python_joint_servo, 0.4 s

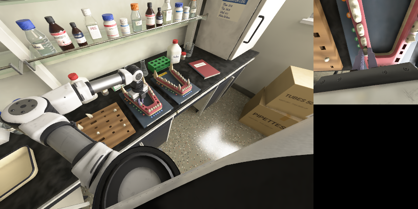R joints -49 98 96 116 85 81 86, 675 -70 82, 0 0 -100, 46 -89 0, 12. Torso joints 627. Base. Camera 240 -25 611, 57 -21 -79, -34 -94 0
arm.servo_j([-0.848, 1.717, 1.668, 2.026, 1.476, 1.417, 1.498])
arm.gripper.move(0.012)
torso.move(0.627)
base.move(0.000, 0.000, 0.000)

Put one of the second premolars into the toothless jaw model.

arm.servo_j([-0.845, 1.702, 1.693, 2.028, 1.502, 1.401, 1.492])
arm.gripper.move(0.009)
